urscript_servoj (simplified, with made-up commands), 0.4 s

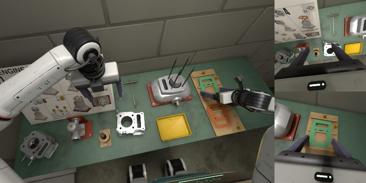R joints 88 75 -117 122 -141 47 66, 482 -329 25, 57 3 -82, 6 -100 0, 107. L joints 104 48 -89 105 -78 99 -119, 439 221 220, 0 0 -100, 7 -100 0, 100. Torso joints 330. Base. Camera 204 136 708, 44 -7 -90, -14 -99 1
right: servoj([1.5418, 1.3092, -2.0369, 2.1256, -2.4569, 0.8166, 1.1560])
right: rq_move(42)
left: servoj([1.8213, 0.8445, -1.5572, 1.8308, -1.3571, 1.7207, -2.0726])
left: rq_move(57)
set_torso([0.330])
set_base([0.000, 0.000, 0.0000])

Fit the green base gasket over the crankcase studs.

right: servoj([1.5379, 1.2973, -2.0341, 2.1227, -2.4635, 0.8324, 1.1705])
right: rq_move(64)
left: servoj([1.8204, 0.8435, -1.5577, 1.8290, -1.3575, 1.7206, -2.0735])
set_base([0.000, 0.000, -0.0001])
